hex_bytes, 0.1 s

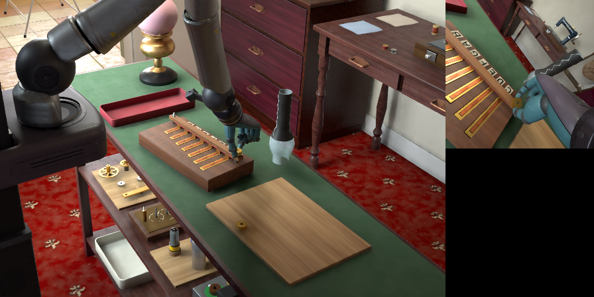R 55 858 1446, 0 100 0, 57 0 82, 9, tips 12 29 124, 19 63 125, 6 44 73, -10 41 65, -21 40 59. Base. Camera 940, 1 51 86, 100 -2 0

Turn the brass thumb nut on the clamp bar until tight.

800800800800800800FFF7CC7488287E88A282A800800800800800800800800800800800800
